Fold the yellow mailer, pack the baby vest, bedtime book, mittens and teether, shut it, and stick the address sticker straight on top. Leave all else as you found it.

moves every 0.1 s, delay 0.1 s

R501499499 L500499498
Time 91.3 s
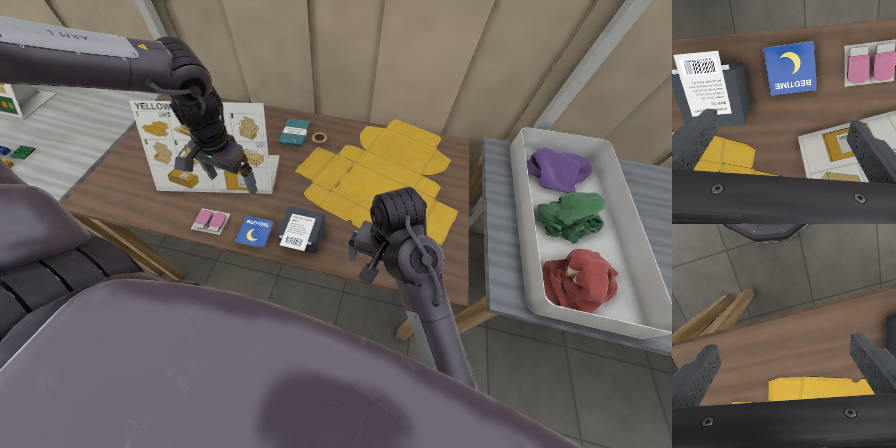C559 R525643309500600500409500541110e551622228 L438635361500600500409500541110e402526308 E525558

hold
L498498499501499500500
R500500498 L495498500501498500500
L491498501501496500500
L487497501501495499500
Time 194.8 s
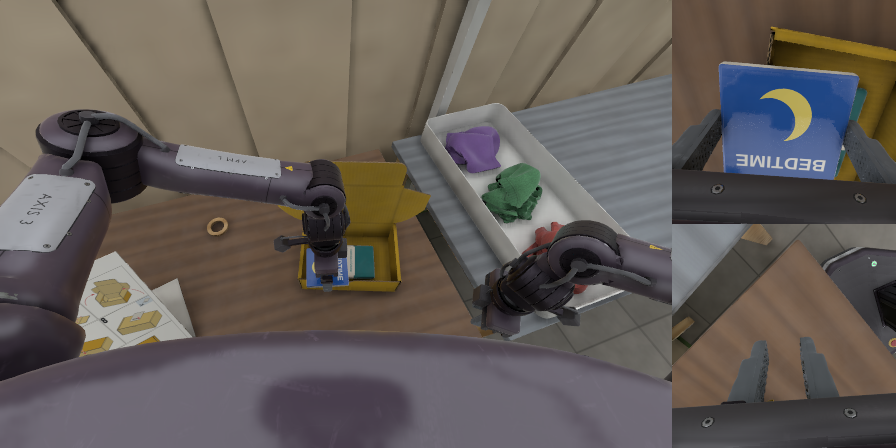C560 R579658283500600499467499406026e632554245 L501662315499600499499501600100e437563309 E500560

L525500519
L511500509
hold
L498499499
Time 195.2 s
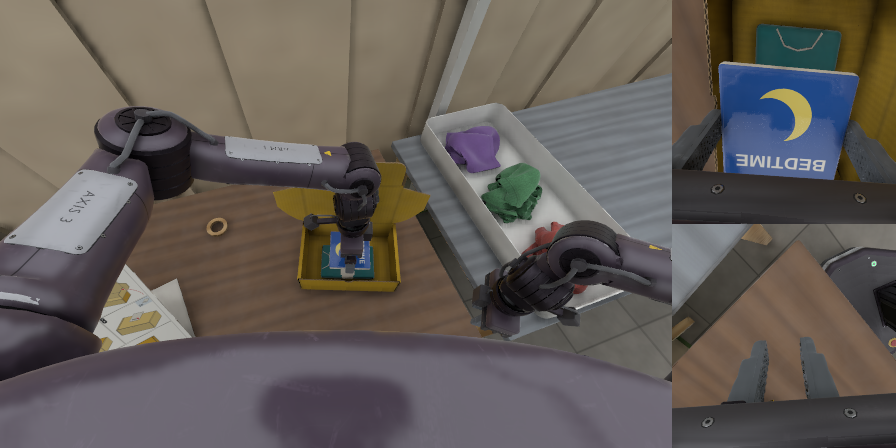C560 R578658283500600499467499406026e632554245 L510662323500600500502500600100e443564310 E500560

hold
L500501499
L500511500
L499524502
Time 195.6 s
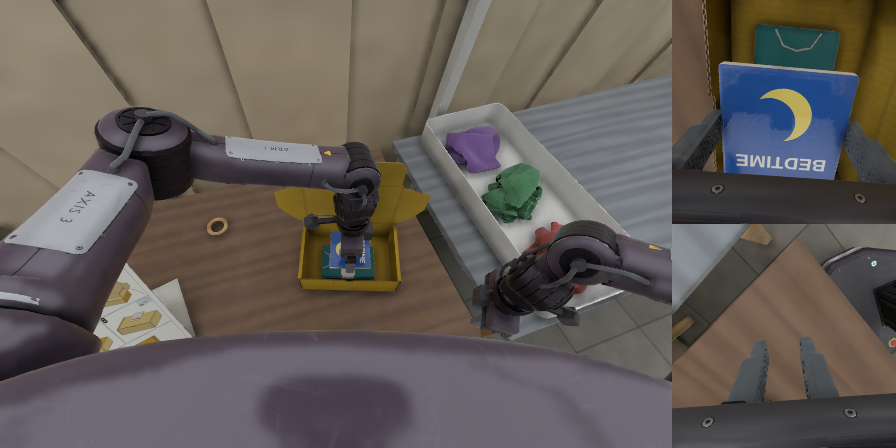C560 R579657283500600500467500406026e632554245 L511663323500600500502500600100e445565310 E500560

L499539505e513519495
L499547506e517523493
L499537504e514519493
L499521501
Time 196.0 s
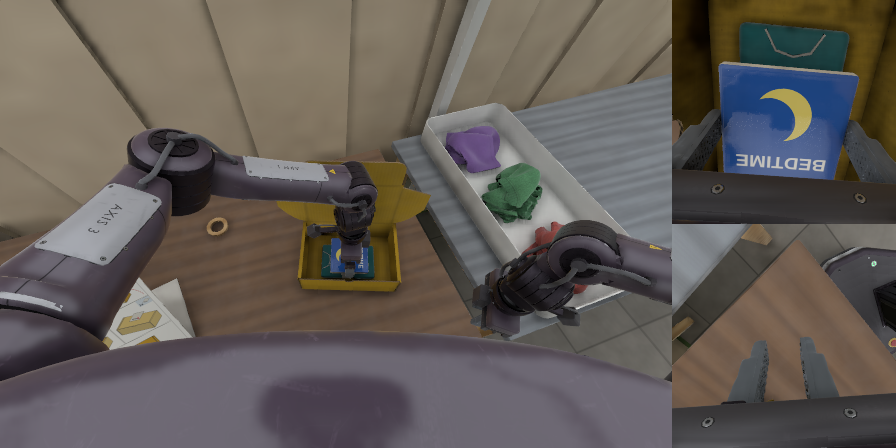C560 R579657283500600499467499406026e632553245 L510681325500600500502500600100e450573307 E500560

L499510499
L498504499
L499501498
hold
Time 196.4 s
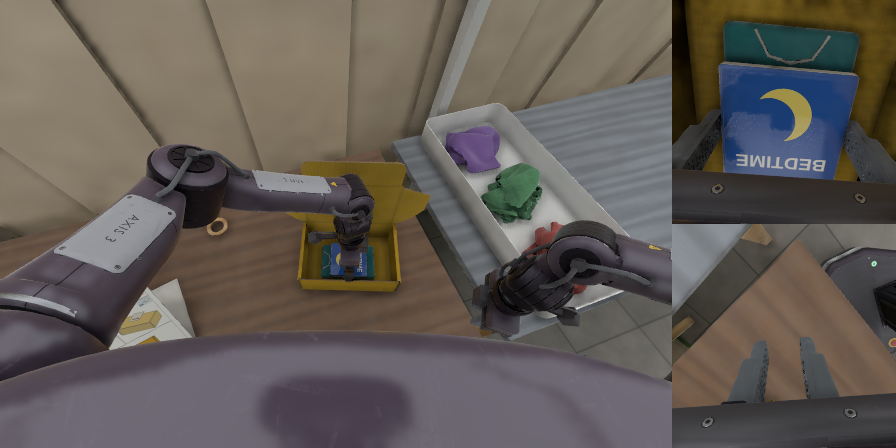C560 R579658283500600500467500406026e632554245 L510685326500600500502500600100e451575306 E500560

L499500499
hold
L499500499500500500511
hold
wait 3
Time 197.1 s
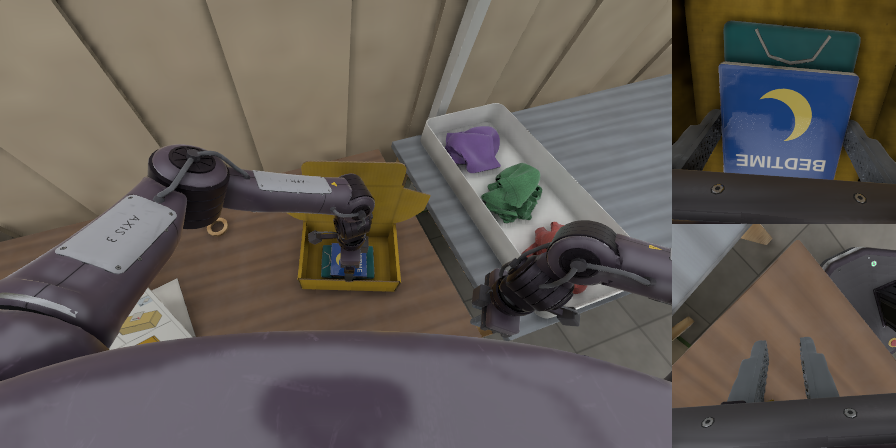C560 R579658283500600499467499406026e632554245 L510685326500600500502500600102e451575306 E500560

hold
hold
hold
L499486498
L499472496
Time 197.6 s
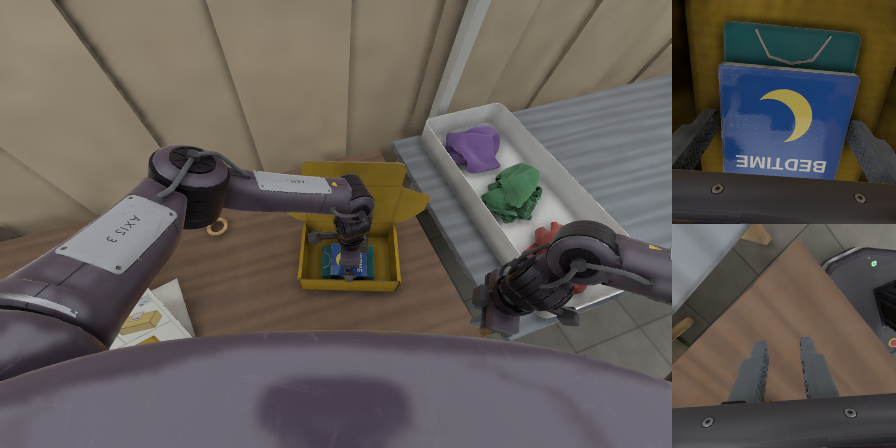C560 R579658283500600499467499406026e632554245 L510683325500600500502500600110e450574307 E500560

L498458494
L494450490e482474508
L481459481e472478505
L467475470500498500500e461487500
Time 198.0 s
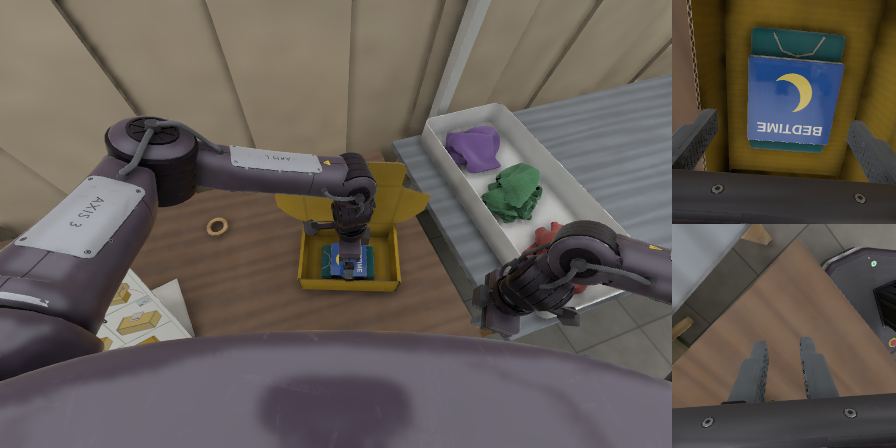C560 R578657283500600499467499406026e632554245 L507665321500600500502500600110e440564309 E500560

L458488464500493500500e456495495
L455496462499488500500e456500491
L454500461499482500500e456502487
L454500462499477500500
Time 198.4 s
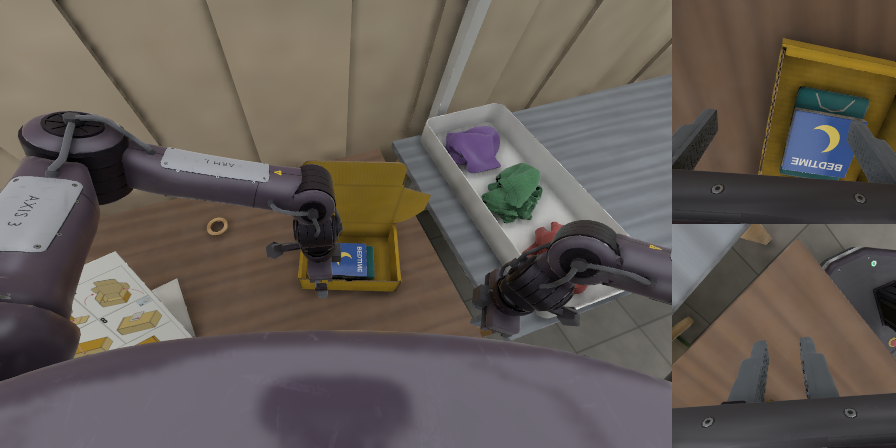C560 R579657283500600499467499406026e633554245 L488661305500600500484500599110e420563305 E500560

L455500462500474500500
L455500462500474500500
L455500462499474500500
L454500462499474501500
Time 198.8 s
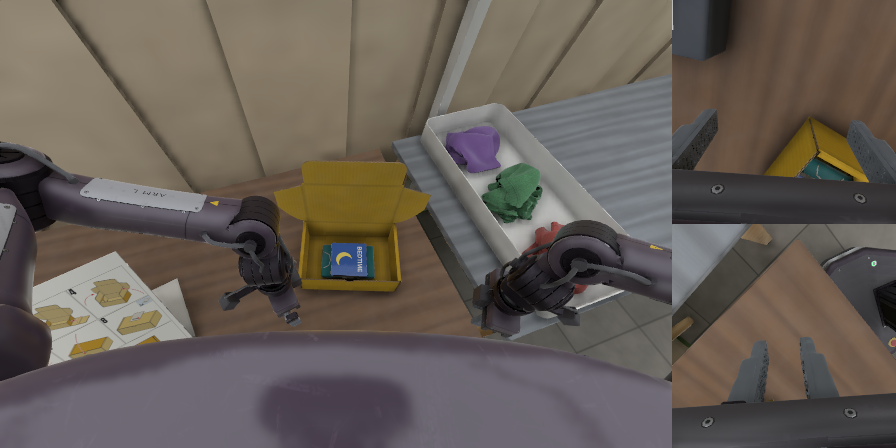C560 R579657283500600499467499406026e633554245 L468661288501600500446500584110e399565293 E500560

L454500462500474501500e457495459
L455500462500474500500e456491449
L455500462500475500500e456488437
L455500462500475500500
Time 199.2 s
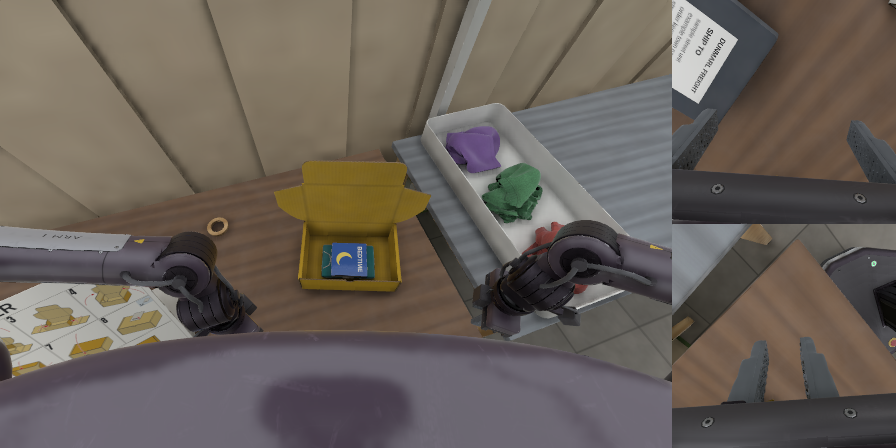C560 R579657283500600499467499406026e633554245 L448661271500600500417500556110e380561270 E500560

L456500464500475500500
L458501464500476500500
L458500464500476500500
L456500463500475500500e508458416
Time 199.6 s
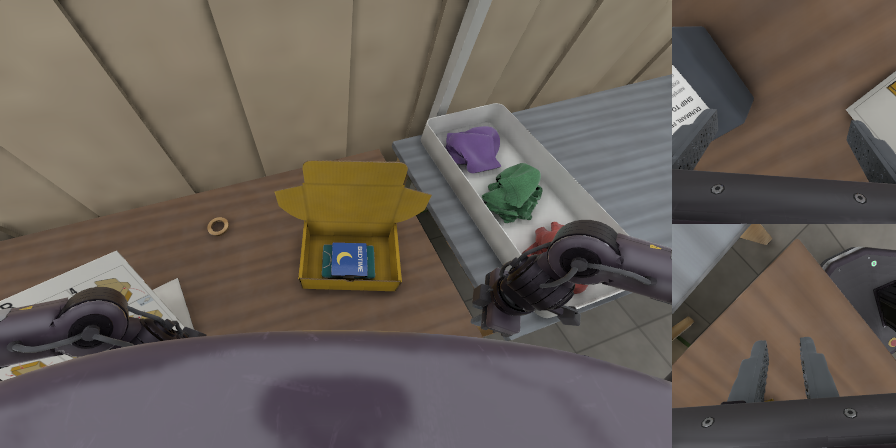C560 R579657283500600500467500406026e633554246 L430662256500600500402500521110e371549230 E500560

L455501463500474500500e517456432
L454504463500474500500e522462446
L456509464500476500500e520473461
L457514464500478500500e515484476
